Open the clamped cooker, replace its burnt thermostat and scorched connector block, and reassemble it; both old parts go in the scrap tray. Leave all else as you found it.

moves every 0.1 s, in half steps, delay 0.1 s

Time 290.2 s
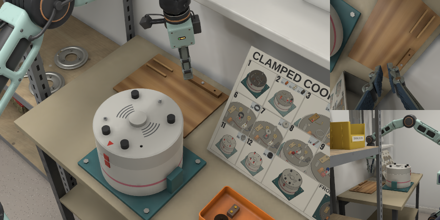C549 R509727482514599501484501599015e442626423

R550568551504434495500
R538558541504438495500
R526546528504444495500
R514528515503464497500
R504512506503486499500
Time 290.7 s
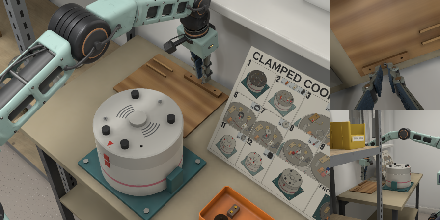C549 R520744495513598512431501573015e455647425

R501502503503498499500
hold
R500500500
hold
R500502500500506500500
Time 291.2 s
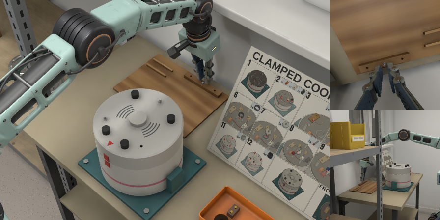C549 R521746496513598514427500568015e456649424

R500506500499528502500
R499510497499548502500
R498510499497538501500
R500508500497514501485
R502508501
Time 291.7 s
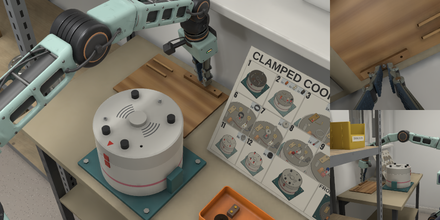C549 R521747495515598510446500584015e454651427

hold
hold
hold
hold
R500492500
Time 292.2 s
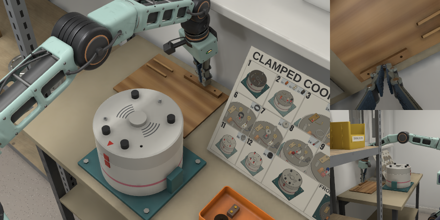C549 R521748495515598509447500585008e454653427

R499482497500496500500
R496468494500478500500
R493460485500460500500
R484444462500446500500
R472432441500436500500
